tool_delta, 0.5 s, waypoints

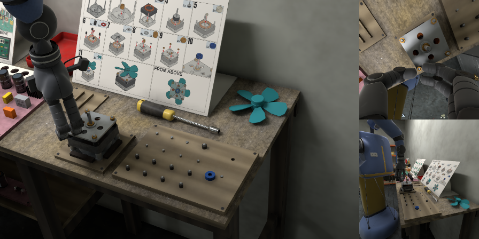R -310 702 888, 0 100 -1, 49 0 -87, 9, tips 0 -17 159, 15 15 160, -15 14 160. Camera 766, -5 62 79, 100 7 0

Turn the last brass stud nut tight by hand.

R501505500500500421491t500501500i500493500m500493500
